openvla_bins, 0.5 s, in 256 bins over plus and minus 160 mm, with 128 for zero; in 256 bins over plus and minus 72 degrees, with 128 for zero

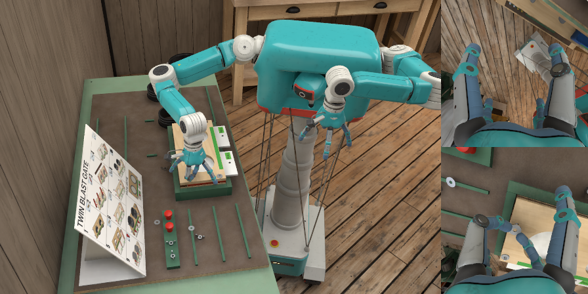R -94 101 1442, -4 81 59, 34 -55 76, 14, tips 0 -14 111, 81 0 119, 0 13 111, -81 0 119. L 323 -21 1299, -2 75 67, -99 -12 11, 126, tips 0 73 123, 73 0 123, 0 -73 123, -73 0 123. Base. Camera 1135, 2 -75 -67

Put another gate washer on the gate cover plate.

128 131 131 132 130 126 1 128 128 128 128 128 128 128 128 128 128 128 128 128 128 128 128 128 128 255 128 128 128 128 128 128 128 128 128 128 128 128 128 128 128
